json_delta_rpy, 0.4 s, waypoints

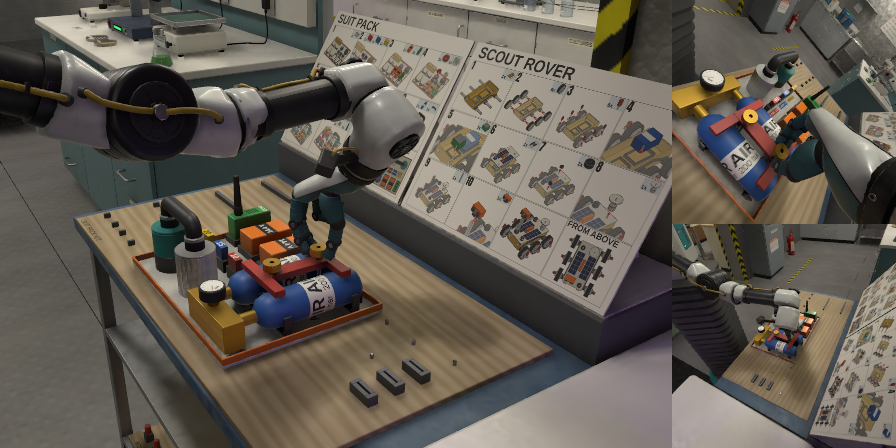R 541 -395 80, 0 0 -100, 20 98 0, 21, tips 15 28 125, 24 64 126, 7 63 126, -10 40 66, -21 39 60. Base. Camera -265 -833 535, 81 41 -42, 45 -89 0

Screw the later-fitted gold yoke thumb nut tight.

{"arm": {"position": {"x": 0.0, "y": -0.3, "z": -0.8}, "rotation": {"roll": -0.1, "pitch": -0.4, "yaw": -13.9}, "grip": 0.02, "thumb": {"thumb_x": 2.1, "thumb_y": 17.1, "thumb_z": -5.3}, "index": {"index_x": -1.5, "index_y": -9.7, "index_z": -2.5}, "middle": {"middle_x": -1.1, "middle_y": -6.6, "middle_z": -3.6}, "ring": {"ring_x": 0.0, "ring_y": 0.0, "ring_z": -4.8}, "little": {"little_x": 1.3, "little_y": 0.5, "little_z": -4.3}}, "base": {"forward": -0.2, "left": -0.1, "turn_left": 0.0}}
